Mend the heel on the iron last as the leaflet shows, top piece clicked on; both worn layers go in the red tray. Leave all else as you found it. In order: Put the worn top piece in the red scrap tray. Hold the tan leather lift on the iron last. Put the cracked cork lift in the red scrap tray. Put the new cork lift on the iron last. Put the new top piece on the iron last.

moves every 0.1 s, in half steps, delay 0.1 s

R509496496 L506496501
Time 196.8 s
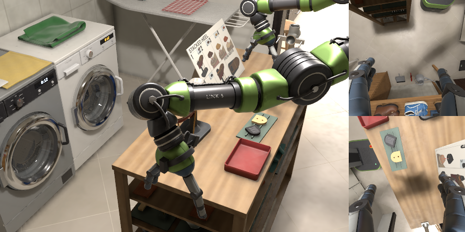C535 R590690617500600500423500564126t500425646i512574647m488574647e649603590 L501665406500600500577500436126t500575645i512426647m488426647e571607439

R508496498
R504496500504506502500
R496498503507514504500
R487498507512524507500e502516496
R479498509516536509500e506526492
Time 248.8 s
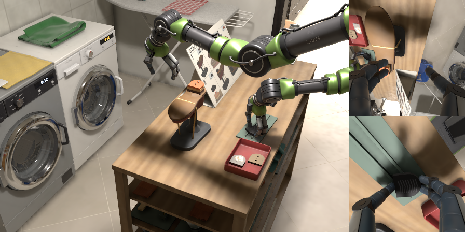C535 R583747579500600500540500408047t500468645i512533646m488533646e673667556 L490681579517597515412508547078t500548646i512453647m488453647e564629508

R501488498 L493500496
R501474498 L485502494502498501500
R501454498500504500500 L477504492501498503500
R498442499499512502500 L477506492503498504500
R492442498495528504500 L482504495
R486450497492544507500
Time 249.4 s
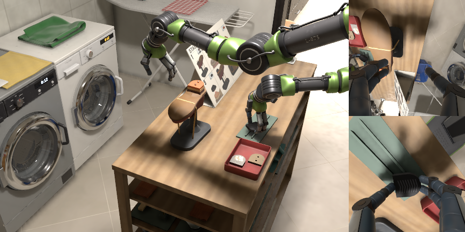C535 R583742579500600500538500407047t500468645i512533646m488533646e674667556 L487681578516597516412507546078t500548646i512453647m488453647e562627508

R479462498486558509500
R477470497485566510500
R475476496485570510500
R475480496485570510500
R475482496485572510500
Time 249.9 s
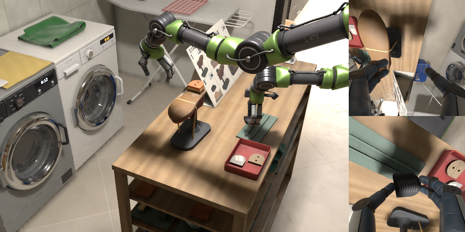C535 R578734578492599493500493400047t500468645i512533646m488533646e669667557 L485682578516597517412506546078t500548646i512453647m488453647e561626508

R475482496485572510500
R474482493485572510500
R474482493485572510500
R473480495485570510500
R473480495485570510500
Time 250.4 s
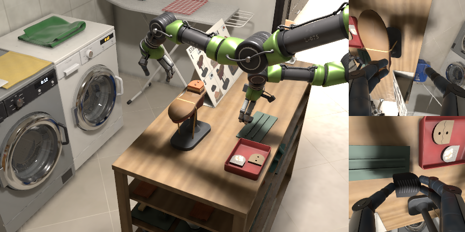C535 R572730577479597490451481415047t500468645i512533646m488533646e662666558 L485682578516597517412506546078t500548646i512453647m488453647e561626508

R473480495485572510500
R473480495487572511500
R474478493486572513500
R472478494486572513500
R472476494484572512500
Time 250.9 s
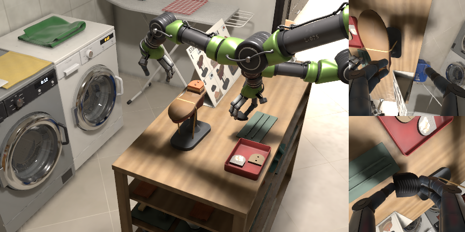C535 R566726576467594495418468452047t500468645i512533646m488533646e656664559 L485682578516597517412506546078t500548646i512453647m488453647e561626508

R472476494485572510500
R472472494485570510500
R472470494485570510500
R473468495484572509500
R472466497485572508500 L504496497
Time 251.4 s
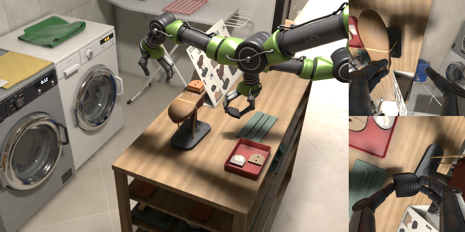C535 R559721575459591505409459502047t500468645i512533646m488533646e652663560 L485682578516597517412506546078t500548646i512453647m488453647e561626508

R474462497483572507500
R475460496484572505500
R477456497483572502500
R477450497482572499500
R478444499480572499500
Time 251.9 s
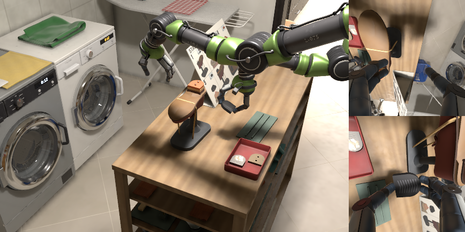C535 R554714575461590516425458551047t500468645i512533646m488533646e648662561 L485682578516597517412506546078t500548646i512453647m488453647e561626508

R477442501481570497500
R476438503480570494500
R476436503480570491500
R474434506480570491500
R471436507478570490500
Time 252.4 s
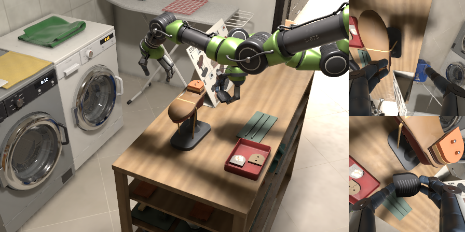C535 R548702575473594521460469586047t500468645i512533646m488533646e641659563 L485682578516597517412506546078t500548646i512453647m488453647e561626508

R468440513478570490500
R465442515476570489500
R459446521476570489500
R454450523476570489500
R452458526475566491500
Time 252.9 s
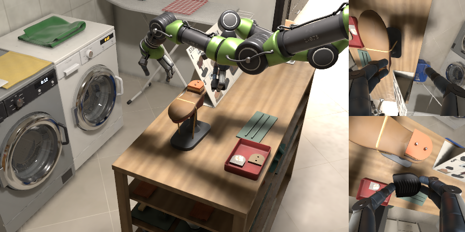C535 R541690578490598515507486599047t500468645i512533646m488533646e630653567 L485682578516597517412506546078t500548646i512453647m488453647e561626508

R452462526477562492500
R461472522480550494500
R473478517487536495500
R486488509494522499500
hold
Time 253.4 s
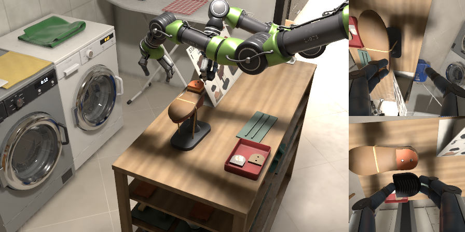C535 R532683582500600501545499589047t500468645i512533646m488533646e622646573 L485682578516597517412506546078t500548646i512453647m488453647e561626508

hold
hold
hold
hold
hold
hold
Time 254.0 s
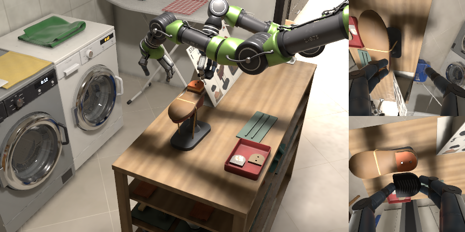C535 R531682583500600501550500587047t500468645i512533646m488533646e622645573 L485682578516597517412506546078t500548646i512453647m488453647e561626508

R504500500 L504498500
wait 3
R495502504
R486508509498500499500
R473516517
R460524524
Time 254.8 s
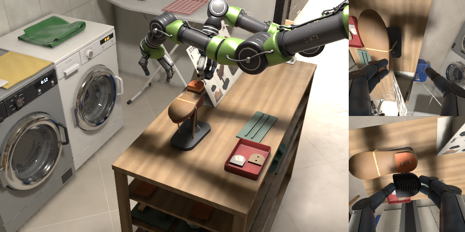C535 R531683584500600500549500587047t500468645i512533646m488533646e621645574 L485682578516597517412506546078t500548646i512453647m488453647e561626508

R459528526
R465530522500500500500
R479528514
R492524507
R500518500
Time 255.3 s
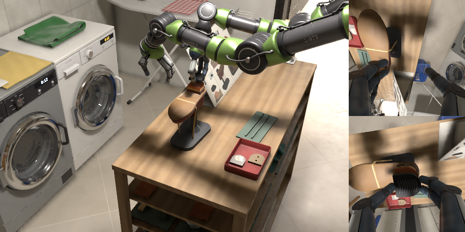C535 R523689588501600500549500587047t500468645i512533646m488533646e614637577 L485682578516597517412506546078t500548646i512453647m488453647e562626508

R503512499
R504506497
hold
hold
hold
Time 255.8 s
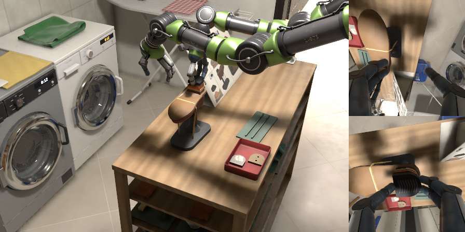C535 R522692588501600500549500587048t500468645i512533646m488533646e614637577 L485682578516597517412506546078t500548646i512453647m488453647e562626508

R503500499
R501504498
R502508496
R504508497
R504508497
R504508500
